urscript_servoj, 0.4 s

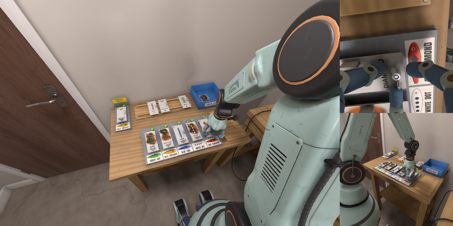R joints 20 11 128 6 32 -167, 326 -124 35, 0 0 -100, -79 61 0, 30, tips 0 -24 147, 19 11 147, -20 11 146. Torso joints 240. Base. Head -16 50. Camera 48 189 621, 62 -18 -77, -28 -96 0
servoj([0.3437, 0.1990, 2.2299, 0.0992, 0.5624, -2.9093])
rq_move(201)
set_thumb([0.000, -0.024, 0.147])
set_index([0.019, 0.011, 0.147])
set_middle([-0.020, 0.011, 0.146])
set_torso([0.240])
set_base([0.000, 0.000, 0.0000])
set_head([-0.2787, 0.8723])

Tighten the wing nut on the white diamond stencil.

servoj([0.3440, 0.2009, 2.2301, 0.1009, 0.5607, -2.6827])
rq_move(223)
set_thumb([0.000, -0.015, 0.147])
set_index([0.013, 0.007, 0.147])
set_middle([-0.017, 0.010, 0.147])
set_base([0.000, 0.000, 0.0001])
set_head([-0.2806, 0.8701])
